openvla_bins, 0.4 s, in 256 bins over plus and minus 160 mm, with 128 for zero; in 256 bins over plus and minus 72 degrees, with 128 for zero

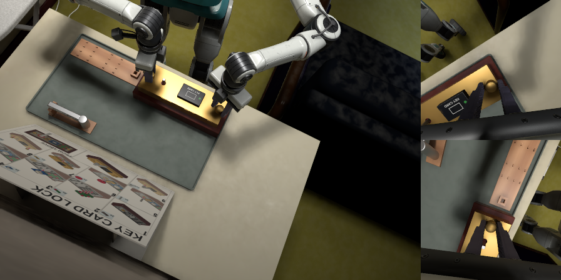R -194 -213 1038, -16 29 94, 20 -92 32, 26. L 31 -103 1042, -17 30 94, 67 73 -11, 35. Base. Camera 1044, 16 -30 -94

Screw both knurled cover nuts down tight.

128 128 128 128 128 128 82 128 128 128 128 128 128 81 128 128 128
